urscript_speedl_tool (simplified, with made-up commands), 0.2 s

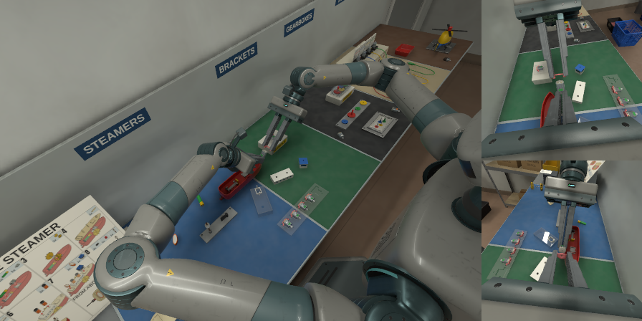R 37 640 608, -50 70 -51, -71 0 70, 23. L -2 668 568, 49 71 50, 72 0 -70, 5. Base. Camera 786, -8 76 65, 99 11 0

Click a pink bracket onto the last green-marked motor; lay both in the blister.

right: speedl(in_tool([0.000, 0.001, 0.025, 0.02, -0.02, -0.01]), a=5)
right: rq_move(255)
left: speedl(in_tool([0.000, 0.000, 0.000, 0.00, 0.00, 0.00]), a=5)
left: rq_move(254)
set_base([0.000, 0.000, 0.00])
